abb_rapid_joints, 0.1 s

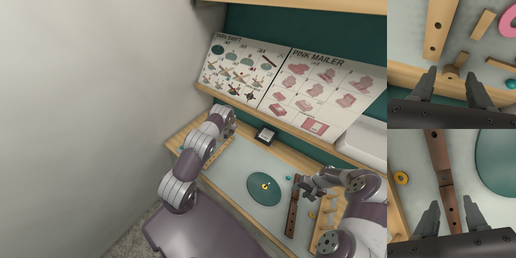R joints 3 54 13 75 0 37 -12, 545 -210 62, 0 0 -100, -16 99 0, 44. L joints 12 60 17 62 2 16 -2, 650 308 58, 42 8 -91, -19 98 0, 54. Torso joints 796. Base. Camera 1 56 810, 47 46 -75, 70 -72 0
T_ROB_R: MoveAbsJ [2.6,54.5,13.1,74.9,0.1,37.3,-11.7], vmax, fine, tool0;
T_ROB_R: g_MoveTo 44.0;
T_ROB_L: MoveAbsJ [11.6,59.7,16.8,62.3,1.8,15.9,-2.4], vmax, fine, tool0;
T_ROB_L: g_MoveTo 53.6;
Set_torso [796.3];
Set_base [0.0,0.0,0.0];

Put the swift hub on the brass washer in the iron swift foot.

T_ROB_L: MoveAbsJ [11.8,60.0,17.0,62.0,1.3,14.8,-1.7], vmax, fine, tool0;
Set_base [-0.1,-0.1,0.0];
